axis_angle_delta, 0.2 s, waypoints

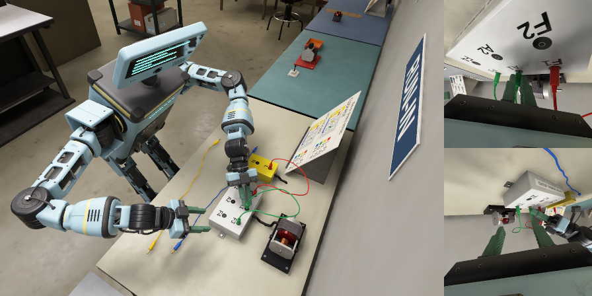R 572 -312 134, 62 62 -49, -70 71 0, 56. L 655 -144 76, 52 -52 -67, 71 71 0, 11. Base. Camera 819 -666 929, -32 61 -72, 87 49 2

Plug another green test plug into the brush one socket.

right position: 0.1 0.0 -0.1
left position: 0.0 0.1 -1.4; rotation: 0.79 0.62 0.00 2.2; gripper: 0.0
